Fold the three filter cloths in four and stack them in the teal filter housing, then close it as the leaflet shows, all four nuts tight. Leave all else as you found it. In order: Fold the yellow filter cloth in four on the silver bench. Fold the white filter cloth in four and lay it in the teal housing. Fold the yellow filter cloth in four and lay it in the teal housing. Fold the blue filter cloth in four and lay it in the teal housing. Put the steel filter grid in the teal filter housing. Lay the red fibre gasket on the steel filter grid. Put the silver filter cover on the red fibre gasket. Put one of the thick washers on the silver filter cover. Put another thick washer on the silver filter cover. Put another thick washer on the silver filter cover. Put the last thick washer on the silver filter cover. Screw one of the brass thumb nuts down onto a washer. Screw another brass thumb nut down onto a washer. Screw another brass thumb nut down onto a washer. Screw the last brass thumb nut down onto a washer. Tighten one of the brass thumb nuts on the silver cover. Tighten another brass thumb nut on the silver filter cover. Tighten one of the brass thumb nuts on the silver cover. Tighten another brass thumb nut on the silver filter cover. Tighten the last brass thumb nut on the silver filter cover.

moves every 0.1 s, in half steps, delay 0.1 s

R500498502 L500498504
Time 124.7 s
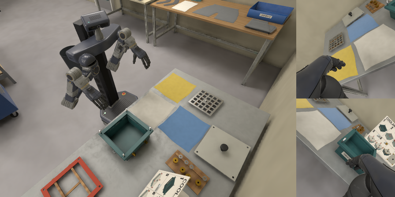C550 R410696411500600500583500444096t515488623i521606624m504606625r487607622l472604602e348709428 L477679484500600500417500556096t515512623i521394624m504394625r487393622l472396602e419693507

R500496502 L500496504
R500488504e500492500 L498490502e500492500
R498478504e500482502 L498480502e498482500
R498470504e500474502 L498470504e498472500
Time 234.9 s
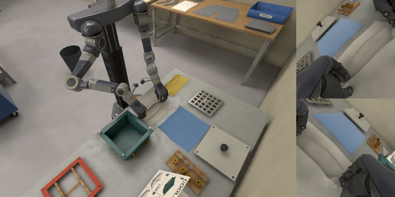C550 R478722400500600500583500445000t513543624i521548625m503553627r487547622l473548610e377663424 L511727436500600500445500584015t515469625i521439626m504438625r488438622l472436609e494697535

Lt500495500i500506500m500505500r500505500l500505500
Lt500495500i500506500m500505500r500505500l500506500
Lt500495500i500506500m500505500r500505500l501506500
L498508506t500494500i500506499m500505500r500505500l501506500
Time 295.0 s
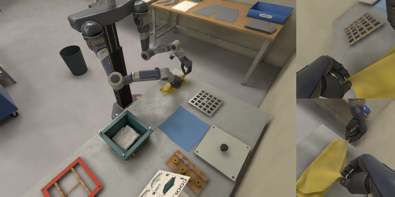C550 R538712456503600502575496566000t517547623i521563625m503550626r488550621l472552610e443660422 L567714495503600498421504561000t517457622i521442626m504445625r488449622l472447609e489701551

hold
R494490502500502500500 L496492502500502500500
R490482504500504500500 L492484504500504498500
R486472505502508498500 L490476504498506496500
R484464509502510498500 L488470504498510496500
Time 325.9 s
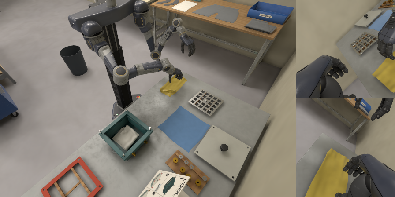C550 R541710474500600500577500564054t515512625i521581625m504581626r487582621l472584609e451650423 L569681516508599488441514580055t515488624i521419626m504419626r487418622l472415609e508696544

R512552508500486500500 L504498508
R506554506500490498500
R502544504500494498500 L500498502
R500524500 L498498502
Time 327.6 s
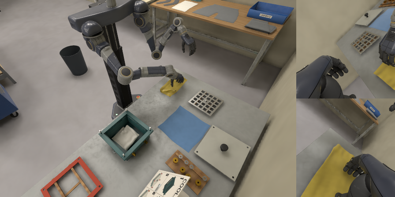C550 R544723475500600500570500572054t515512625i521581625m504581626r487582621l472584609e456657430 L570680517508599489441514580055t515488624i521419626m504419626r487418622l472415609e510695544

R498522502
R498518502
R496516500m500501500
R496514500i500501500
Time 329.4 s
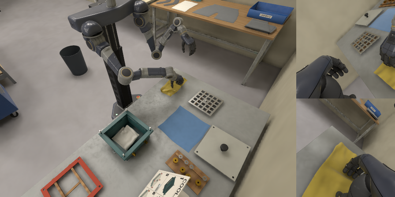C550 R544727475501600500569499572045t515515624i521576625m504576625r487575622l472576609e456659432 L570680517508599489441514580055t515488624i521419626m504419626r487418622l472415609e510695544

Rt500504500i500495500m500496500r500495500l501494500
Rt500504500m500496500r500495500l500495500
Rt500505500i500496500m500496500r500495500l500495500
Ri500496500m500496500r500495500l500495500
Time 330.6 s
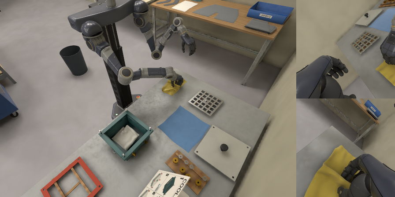C550 R544726475500600500569499572020t515526624i521562625m504561625r487556622l472556609e456659432 L570680517508599489441514580055t515488624i521419626m504419626r487418622l472415609e510695544

Rt500505500i500496500m500496500r500495500l500495500
Rt501505500i500496500m500496500r500495500l501495500
Rt501505500i500496500m500496500r500495500
Rt501505500i500496500m500496500
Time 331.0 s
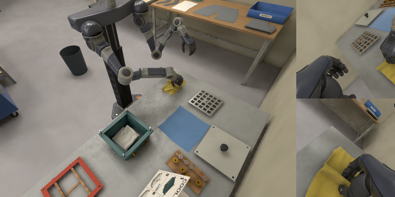C550 R544726475500600500569499572010t515531624i521557625m504556625r487550622l472550609e456659431 L570680517508599489441514580055t515488624i521419626m504419626r487418622l472415609e510695544

Rt500506500i500496500m500496500
Rt500501500i500495500m500495500
Ri500494500m500495500
Ri500493499m500494500
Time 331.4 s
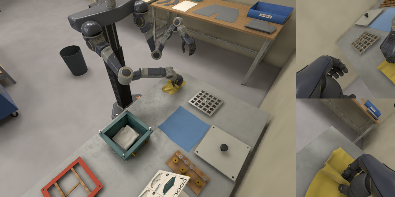C550 R544726475501600500569499572006t515532625i521554626m504553626r487547622l473549609e456659431 L570680517508599489441514580055t515488624i521419626m504419626r487418622l472415609e510695544

R494508498t501505499i500497499m500498499
R494508498t501513497i500494498m501498498
Rt502522494i499491496m501496497
Rt503526491i499488495m501494497
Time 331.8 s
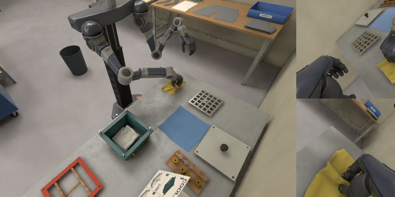C550 R544726475501600500569499572003t515532625i521550625m504550625r487547622l473549609e456659431 L570680517508599489441514580055t515488624i521419626m504419626r487418622l472415609e510695544

hold
Rm500493497
Rt503524491
hold
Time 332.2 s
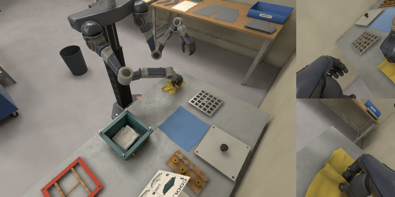C550 R544726475500600500569500572000t515535624i521550626m504550625r487547622l473549609e456659431 L570680517508599489441514580055t515488624i521419626m504419626r487418622l472415609e510695544

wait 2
R496498502
R496488502
R498476500
R498464500
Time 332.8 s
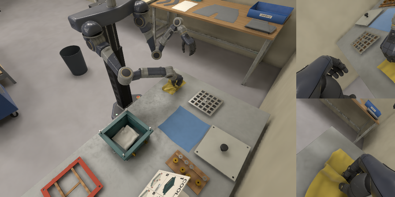C550 R544726475500600500569500572000t515535624i522550626m504550626r487547622l473549609e456659431 L570681517508599489441514580055t515488624i521419626m504419626r487418622l472415609e510695544

R496456500
R496452500
R496452500e504472488
R498454500
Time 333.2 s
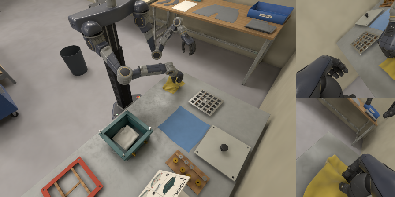C550 R544716475500600500569499572000t515535624i522550626m504550626r487547622l473549609e456655428 L570680517508599489441514580055t515488624i521419626m504419626r487418622l472415609e510695544

R498454500
R496454500
R496454500
R496456500
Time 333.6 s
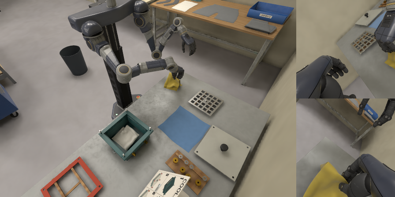C550 R544707475500600500569499572000t515535624i522550626m504550626r487547622l473549609e456650426 L570680517508599489441514580055t515488624i521419626m504419626r487418622l472415609e510695544

R492456498500502500500
R488456494e495474486
R486460491500504502500
R486466489
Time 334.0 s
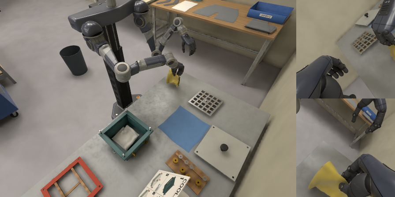C550 R543696474500600500570500571000t515535624i522550626m504550626r487547622l473549609e455645424 L570681517508599489441514580055t515488624i521419626m504419626r487418622l472415609e510695544

R488472490500502500500
R490480492500502500500
hold
R496496500
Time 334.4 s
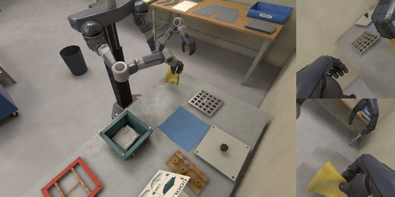C550 R541691472500600500572500570000t515535624i522550626m504550626r487547622l473549609e453642421 L570680517508599489441514580055t515488624i521419626m504419626r487418622l472415609e510695544

hold
hold
hold
hold
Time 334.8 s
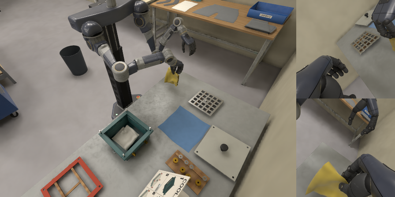C550 R541691472500600500572500570000t515535624i522550626m504550626r487547622l473549609e453642421 L570680517508599489441514580055t515488624i521419626m504419626r487418622l472415609e510695544

hold
hold
hold
hold
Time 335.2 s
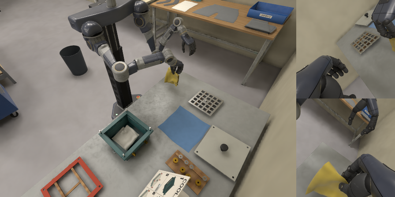C550 R541691472500600500571500570000t515535624i522550626m504550626r487547622l473549609e453642421 L570680517508599489441514580055t515488624i521419626m504419626r487418622l472415609e510695544

hold
hold
R488496490500502498500
R477494481500504498500
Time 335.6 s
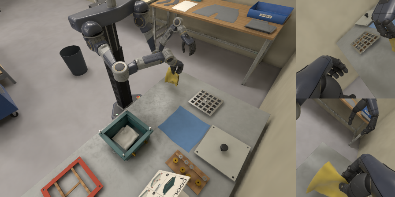C550 R540691472500600500572500570000t515535624i522550626m504550626r487547622l473549609e453642421 L570680517508599489441514580055t515488624i521419626m504419626r487418622l472415609e510695544

R467490469500504498500e463496475
R456488460502506500500e455494472
R450486454502508500500
R446484450502508498500
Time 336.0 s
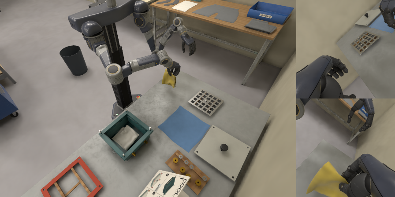C550 R533689465501600501575499567000t515535624i522550626m504550626r487547622l473549609e445641416 L570680517508599489441514580055t515488624i521419626m504419626r487418622l472415609e510695544

R444482448502508498500
R442482450500510500500t502523491e431494475
R444482450500510500500e433490479
R444480450502510500500e433498485
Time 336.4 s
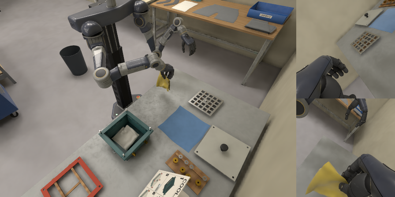C550 R521685454503600501579497561000t515536624i522550626m504550626r487547622l473549609e430641410 L570680517508599489441514580055t515488624i521419626m504419626r487418622l472415609e510695544

R444480452502512500500e431500489
R444480452502512500500e430496491
R444478452500512498500
R444476452500512498500
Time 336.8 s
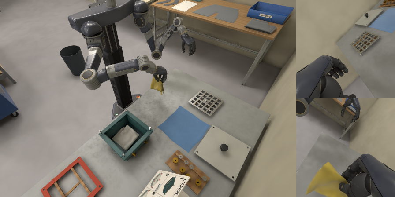C550 R509681443504600502584496554000t515536624i522550626m504550626r487547622l473549609e414641407 L570680517508599489441514580055t515488624i521419626m504419626r487418622l472415609e510695544

R444474454500512500500
R444474454502512500500e436490505
R444474454502514500500
R442474456500516500500
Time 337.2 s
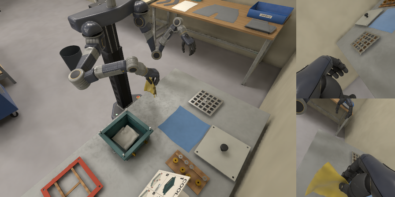C550 R497676432505600503589494545000t515536624i522550626m504550626r487547622l473549609e399640408 L570680517508599489441514580055t515488624i521419626m504419626r487418622l472415609e510695544

R442474458500516500500
R442476458500516498500
R442478456500518498500e437496523
R442480456500520500500e439492524
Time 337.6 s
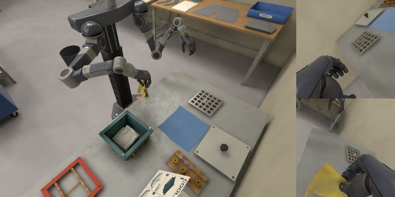C550 R486671424506600502593493536000t515536624i522550626m504550626r487547622l473549609e384640411 L570680517508599489441514580055t515488624i521419626m504419626r487418622l472415609e510695544

R440480458500522500500e443492526
R438480460502526498500e441496532
R438480460502530498500e441498536
R436482460500532498500e442494540
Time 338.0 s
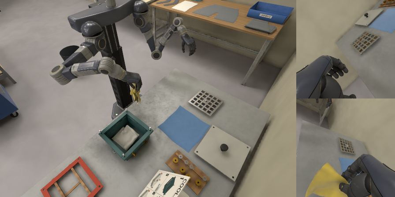C550 R471666413509600502598491516000t514536624i522550626m504550626r487547622l473549609e370639418 L570680517508599489441514580055t515488624i521419626m504419626r487418622l472415609e510695544

R436484460500534498500
R436484462500536498500
R439488464500536500500
R441492464500536500500e460494542
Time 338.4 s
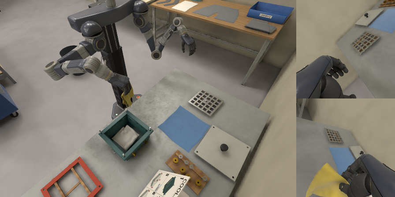C550 R457663404510599499599490490000t514536624i522550626m504550626r487547622l473549609e358638428 L570680517508599489441514580055t515488624i521419626m504419626r487418622l472415609e510695544

R441498466500534500500e462496544
R441504466498534500500e464500545
R439508468498536500500e466502547
R439512468500538500500e470502545
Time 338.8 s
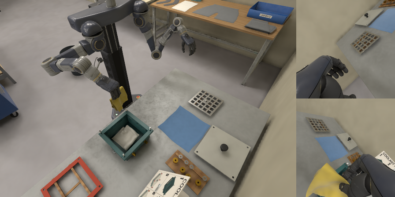C550 R446663397510599496594489467000t514536624i522550626m504550626r487547622l473549609e349638438 L570680517508599489441514580055t515488624i521419626m504419626r487418622l472415609e510695544

R443518470500536500500e480506539
R451524472500532500500e485508533
R461528478500528500500
R471532481500522502500e497526516
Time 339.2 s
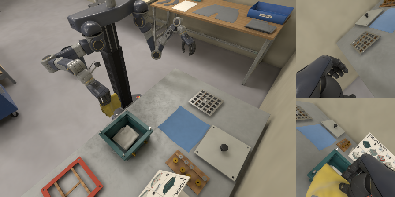C550 R433668389509599494580489441000t514536624i522550626m504551626r487547622l473549609e344640447 L570680517508599489441514580055t515488624i521419626m504419626r487418622l472415609e510695544

R483544485500516502500e508546508
R492552488500512502500e514556505
R496548492500508502500e512546506
R498536496500504502500e510530504
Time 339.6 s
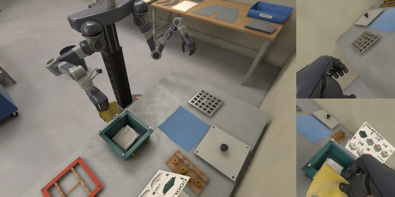C550 R429678385507600494573490432000t514536624i522550626m504551626r487547622l473549609e345648450 L570680517508599489441514580055t515488624i521419626m504419626r487418622l472415609e510695544

R498518500500502502500
hold
R500500504
hold
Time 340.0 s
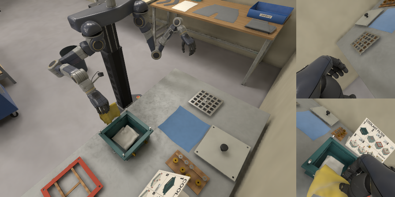C550 R429682385506600494572491431000t514536624i522550626m504551626r487547622l473549609e346652451 L570680517508599489441514580055t515488624i521419626m504419626r487418622l472415609e510695544

R500498502
hold
hold
hold
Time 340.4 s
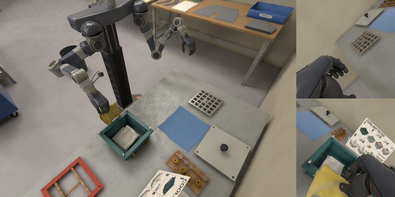C550 R429682385506600494572491431000t514536624i522550626m504551626r487547622l473549609e346652451 L570680517508599489441514580055t515488624i521419626m504419626r487418622l472415609e510695544

hold
hold
R498506502
R498514500
R498520498502500502500
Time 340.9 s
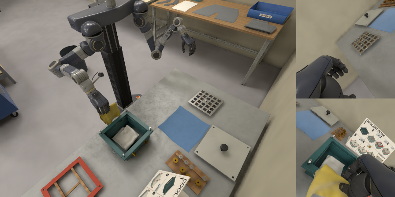C550 R429683384506600494572491431000t514536624i522550626m504551626r487547622l473549609e346653451 L570680517508599489441514580055t515488624i521419626m504419626r487418622l472415609e510695544

R498524496
R502526496
R508526494500500502500
R514524489
